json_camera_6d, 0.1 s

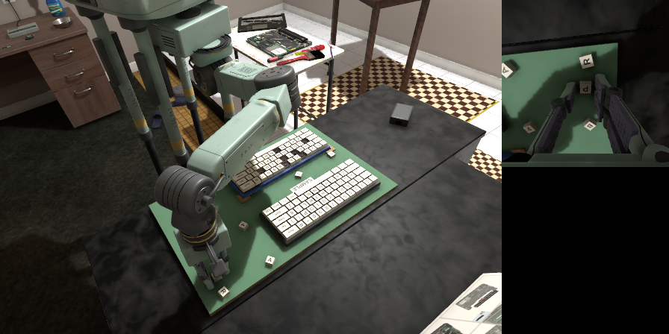R -73 213 654, 10 71 69, -88 39 -27, 28. Base. Camera 635, -10 -71 -69
{"arm": {"position": [-0.073, 0.213, 0.654], "rotation": [0.458, 0.584, -0.670, -0.883, 0.387, -0.265], "gripper": 0.028}, "base": [0.000, 0.000, 0.000]}

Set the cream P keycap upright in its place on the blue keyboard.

{"arm": {"position": [-0.073, 0.214, 0.655], "rotation": [0.450, 0.588, -0.673, -0.887, 0.382, -0.260], "gripper": 0.012}, "base": [0.000, 0.000, 0.000]}
